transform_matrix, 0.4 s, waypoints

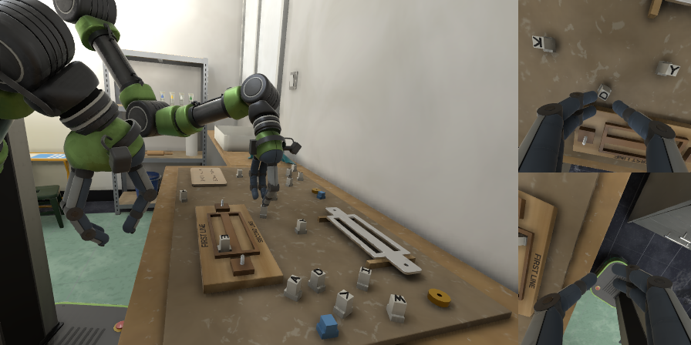R 404 -293 895, 0 0 -100, -72 -69 0, 21, tips 0 -19 145, 12 18 146, -12 18 146. L 621 -55 867, -2 4 -100, 36 -93 -5, 21, tips 0 20 145, 12 -19 147, -12 -19 146. Base. Camera 596 -625 1080, 2 96 -27, 100 0 7
right matrix: 0.695 -0.719 -0.001 0.404 -0.719 -0.695 0.002 -0.293 -0.002 -0.001 -1.000 0.895; gripper: 0.021; thumb: 0.000 -0.019 0.145; index: 0.012 0.018 0.146; middle: -0.012 0.018 0.146
left matrix: 0.932 0.362 -0.018 0.621 0.362 -0.931 0.043 -0.055 -0.001 -0.047 -0.999 0.867; gripper: 0.021; thumb: 0.000 0.020 0.145; index: 0.012 -0.019 0.147; middle: -0.012 -0.019 0.146
base: 0.000 0.000 0.000

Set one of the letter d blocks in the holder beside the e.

right matrix: 0.695 -0.719 0.000 0.405 -0.719 -0.695 0.002 -0.293 -0.002 -0.002 -1.000 0.895; thumb: 0.000 -0.020 0.145; index: 0.012 0.019 0.146; middle: -0.012 0.019 0.146
left matrix: 0.929 0.370 -0.011 0.619 0.370 -0.928 0.046 -0.053 0.007 -0.047 -0.999 0.842; index: 0.012 -0.018 0.146
